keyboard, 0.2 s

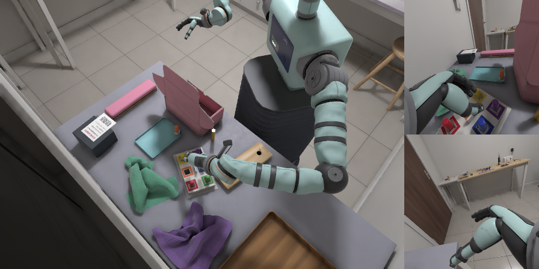R -70 833 1050, -72 54 -44, -41 18 90, 81, tips 13 -10 103, 18 89 104, 3 90 105. L 3 881 437, 2 84 54, 100 2 -6, 26, tips 13 -20 105, 18 -58 106, 3 -58 106. Base. Camera 988, 2 86 51, 100 -3 0

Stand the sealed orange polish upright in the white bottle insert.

L> a23 r1 w33 e8
